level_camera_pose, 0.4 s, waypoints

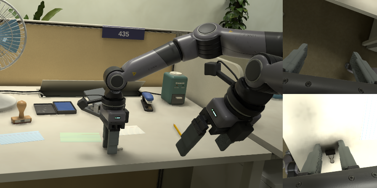R -46 453 1008, 1 100 -1, -36 1 93, 37. L 154 282 680, -32 83 45, 85 4 52, 94. Camera 466, 3 27 96, 99 -10 0
R488613502501600499464501593037 L539570420468583545585504552094

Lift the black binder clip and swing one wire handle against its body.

R488613502501600499464501593000
